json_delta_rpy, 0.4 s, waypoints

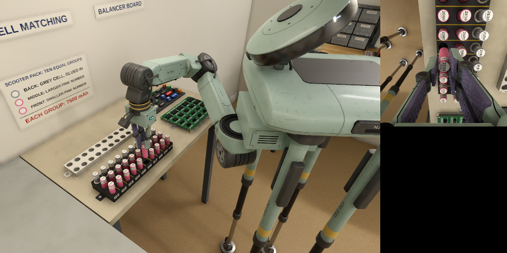R 538 -13 124, 0 0 -100, 85 -53 0, 16. Base. Camera 390 609 668, -1 -80 -60, -100 -2 4

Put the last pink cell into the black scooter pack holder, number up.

{"arm": {"position": {"x": -1.1, "y": 1.0, "z": -20.3}, "rotation": {"roll": 0.4, "pitch": 0.1, "yaw": 0.0}, "grip": 0.09}, "base": {"forward": 0.0, "left": -0.1, "turn_left": 0.0}}
